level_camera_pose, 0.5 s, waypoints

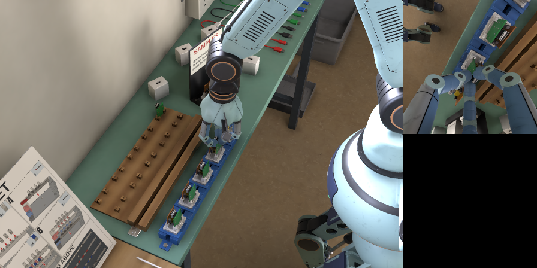R 39 940 783, -2 100 0, -91 -2 42, 5, tips 0 -5 145, 12 7 145, -11 6 145. Base. Camera 1031, 0 76 65, 100 0 0
R510735446498600500409498542005t500500500i500500500m500500500 B500500500

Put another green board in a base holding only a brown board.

R510737446498600500410498543020t500520486i471485478m530485477 B499500500
